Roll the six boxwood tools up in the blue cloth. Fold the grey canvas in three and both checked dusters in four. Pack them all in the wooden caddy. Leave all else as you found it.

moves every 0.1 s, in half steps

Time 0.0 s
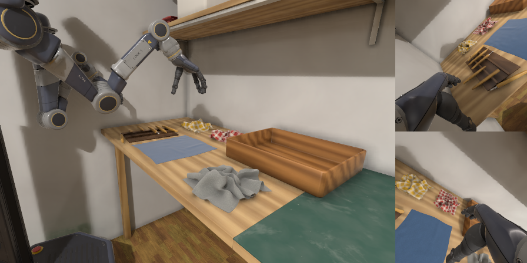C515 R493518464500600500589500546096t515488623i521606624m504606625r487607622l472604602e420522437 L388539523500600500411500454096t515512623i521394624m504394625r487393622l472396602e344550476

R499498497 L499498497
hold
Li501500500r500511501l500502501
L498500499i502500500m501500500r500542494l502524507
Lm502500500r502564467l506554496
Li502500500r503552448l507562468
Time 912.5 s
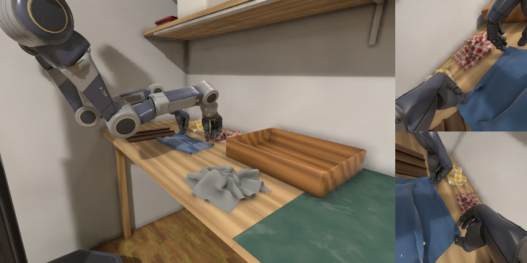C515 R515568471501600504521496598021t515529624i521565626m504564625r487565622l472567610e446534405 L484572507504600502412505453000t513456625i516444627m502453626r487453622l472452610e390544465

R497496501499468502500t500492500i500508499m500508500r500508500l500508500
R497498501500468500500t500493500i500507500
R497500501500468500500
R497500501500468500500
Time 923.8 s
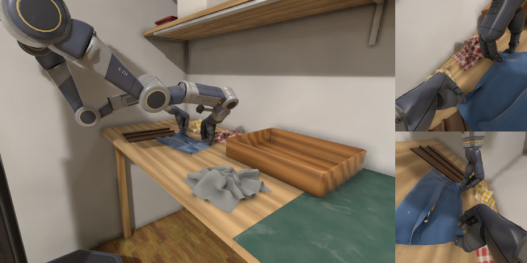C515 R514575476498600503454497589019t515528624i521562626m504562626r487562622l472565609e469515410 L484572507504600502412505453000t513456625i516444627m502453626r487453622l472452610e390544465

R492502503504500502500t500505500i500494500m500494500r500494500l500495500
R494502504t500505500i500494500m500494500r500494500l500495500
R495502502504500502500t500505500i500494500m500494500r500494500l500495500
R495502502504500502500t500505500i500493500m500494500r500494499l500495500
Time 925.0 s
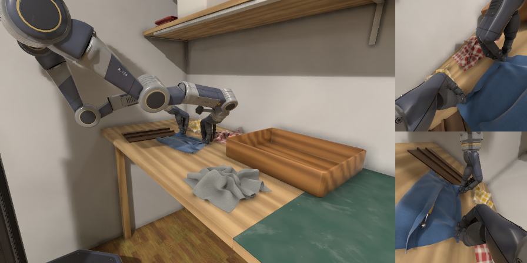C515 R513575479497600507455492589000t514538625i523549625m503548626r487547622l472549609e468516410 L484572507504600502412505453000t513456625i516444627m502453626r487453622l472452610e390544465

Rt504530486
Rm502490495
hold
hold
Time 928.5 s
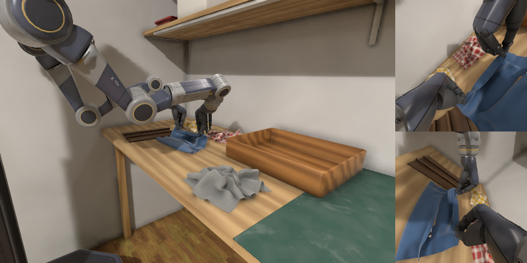C515 R507562474498600504461496592000t515539624i522549625m506550627r487547622l472549609e458525409 L479565503498600499412497453000t513456625i516444627m502453626r487453622l472452610e391543465

R482484487498506499500 L487486489497500505500
R484486488 L487488489497500505500
R486488489500504500500 L490490493
R491490491 L494492495499500502500
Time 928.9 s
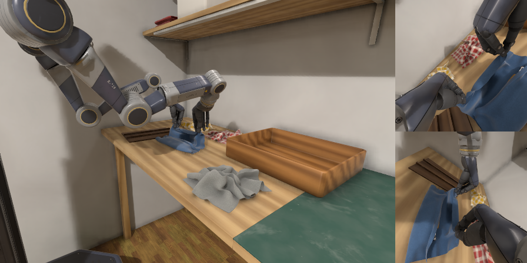C515 R504559471499600503465496594000t515539625i522549625m506550627r487547622l472549609e454528409 L476563501495600497412494453000t513456625i516444627m502453626r487453622l472452610e391543465

L495496496
R496498498 Lm503508495
hold
R498498499 L498498499
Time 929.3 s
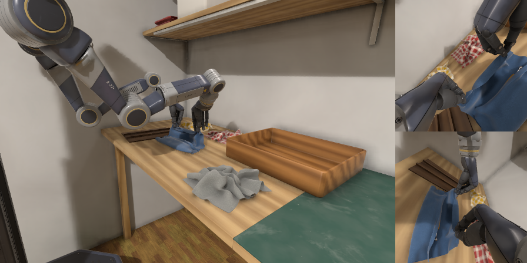C515 R503559471499600503465496594000t515539625i522549625m506550627r487547622l472549609e453529408 L476562501494600497412493453000t514455625i517444627m504452626r487453622l472452610e391543465

hold
Li502522491
hold
L500496500
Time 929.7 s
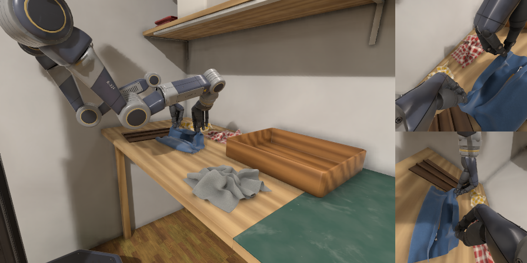C515 R503559471499600503465496594000t515539625i522549625m506550627r487547622l472549609e453529408 L476562501494600497412493453000t517455625i521443627m506452626r487453622l472452610e391543465

hold
L498498499i496521491
hold
hold
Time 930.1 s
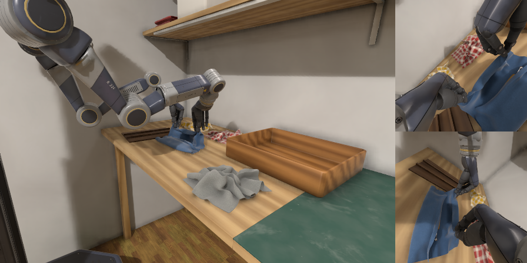C515 R503559471499600503465496594000t515539625i522549625m506550627r487547622l472549609e453529408 L476562501494600497412493453000t517455625i522444627m506453625r487453622l472452610e391543465

hold
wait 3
R494496495500502500500 L495496496499500502500
R489492490 L490492493
R486490489500502500500 L487488489499500502500
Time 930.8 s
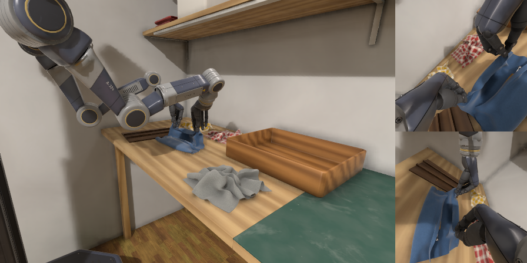C515 R502558470499600503466496594000t515539625i522549625m506550627r487547622l472549609e452530408 L475561500493600496412492453000t517455625i522444627m506453625r487453622l472452610e391543465

R485490486500504500500 L486488489498500504500
R485492486500504500500 L486492489
R485494486500504500500 L486494489498500504500
R483496485 L486496489
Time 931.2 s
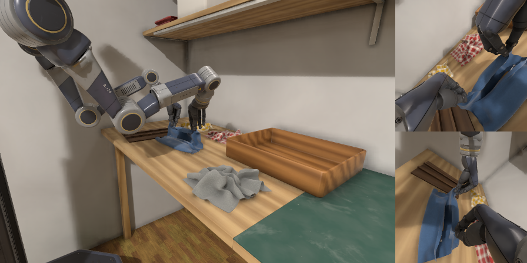C515 R499556468499600504469496595000t515539625i522549625m506550627r487547622l472549609e449532406 L473560498491600495412490453000t517455625i522444627m506453625r487453622l472452610e391543464

R483498485500502500500 L485498490498500504500
R481498484500504500500 L484498488498500504500
R481498484 L484498488498500504500
R485498486500502500500 L486500489
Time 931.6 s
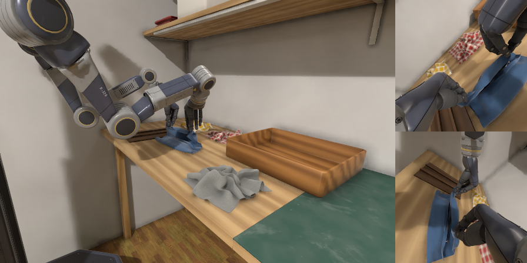C515 R495556464499600503471496596000t515539625i522549625m507550627r487547622l472549609e446535404 L469559496488599494413487453000t517455625i522444627m506453625r487453622l472452610e389544463

R489500490500502500500 L490498493499500502500
R492500494 L494498495
hold
L498500499
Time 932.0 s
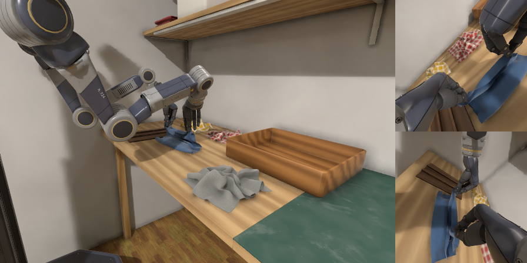C515 R494556463499600503472496596000t515539625i522549625m507550627r487547622l472549609e445536403 L468559494488599493413486453000t517455625i522444627m506453625r487453622l472452610e389544463

hold
hold
hold
R494500495500502500500 L494500495
R487500489500504500500 L488500492499500502500
